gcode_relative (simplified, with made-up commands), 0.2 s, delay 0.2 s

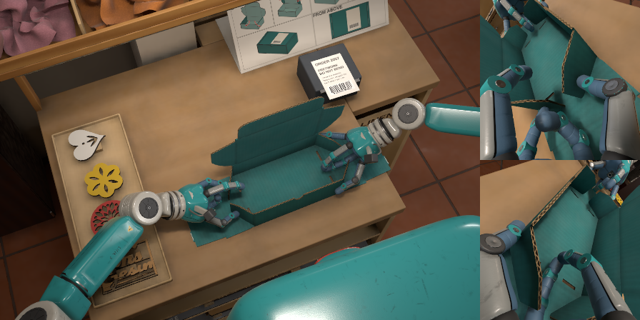R 410 -115 31, -4 85 -52, 100 4 -1, 126, tips 0 -62 122, 5 0 122, 0 81 119, -3 0 123. L 410 120 32, 3 -84 -54, -100 -4 0, 52, tips 0 37 123, 53 0 123, 0 -28 125, 17 0 79. Base. Camera -56 225 1168, 43 -13 -89, -33 -94 -2

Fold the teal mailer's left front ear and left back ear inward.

T1 G91 G1 X0.0 Y0.0 Z0.0 A0.0 B0.0 C0.0 S115.0
T2 G91 G1 X-1.8 Y-7.6 Z0.1 A0.0 B0.0 C0.0 S35.6
T2 M100 (thumb) 0.0 -1.1 0.2
